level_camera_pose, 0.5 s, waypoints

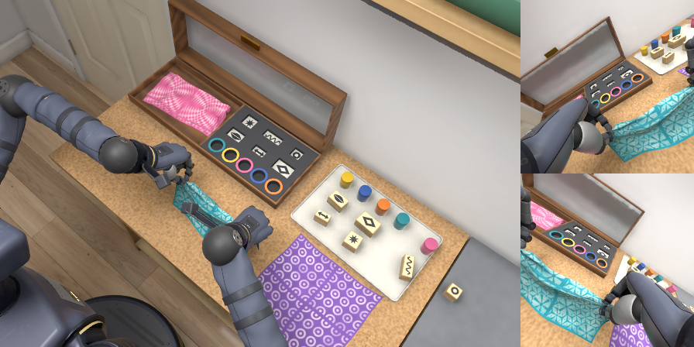R -18 981 417, -10 99 9, 64 0 77, 0, tips 15 40 125, 16 55 126, 6 45 63, -10 43 56, -22 42 51. L -167 965 545, 10 99 -9, -64 0 -76, 0, tips 16 -44 122, 16 -57 124, 7 -45 63, -10 -43 56, -22 -42 51. Base. Camera 1081, 2 86 51, 100 -2 0
R496745354490599509564500577000t500500500i500500500m500500500r500500500l500500500 L458741386510599491436500424000t500500500i500500500m500500500r500500500l500500500 B500500500

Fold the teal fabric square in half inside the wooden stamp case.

R495736357490599509564500577001t501518494i503482493l501499501 L458733388t500490496i502511496l501501501
